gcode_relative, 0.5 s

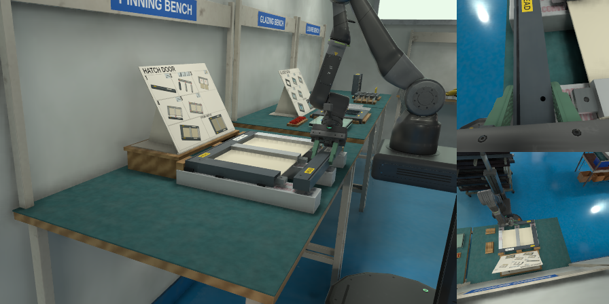R 315 208 860, -1 73 -68, 100 0 0, 45. Base. Camera 86 1376 1202, 42 -87 -28, -90 -44 4

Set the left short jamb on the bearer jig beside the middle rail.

G91 G1 X-0.1 Y-1.1 Z-9.2 A0.2 B-0.4 C0.0 S34.5
